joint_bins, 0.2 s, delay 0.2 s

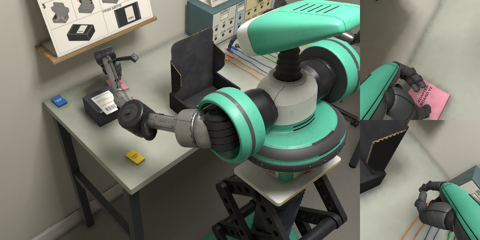R joints 37 77 -19 126 77 -70 16, 460 -264 982, 0 -1 -100, 91 42 -1, 0, tips 33 78 94, 29 109 121, 5 40 64, -10 37 59, -22 37 54. L joints 74 26 -49 52 66 -62 -20, 709 195 884, 1 0 -100, -84 55 -1, 32, tips 15 -23 124, 24 -70 125, 6 -70 125, -10 -40 66, -21 -39 60. Torso joints 230. Base. Camera -471 744 1862, 59 -43 -68, -59 -81 0

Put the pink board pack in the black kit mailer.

128 127 128 127 128 128 127 0 128 128 128 128 128 128 128 128 128 128 128 128 128 128 128 128 127 128 126 128 128 127 84 128 128 128 128 128 128 128 128 128 128 128 128 128 128 128 128 128 128 128
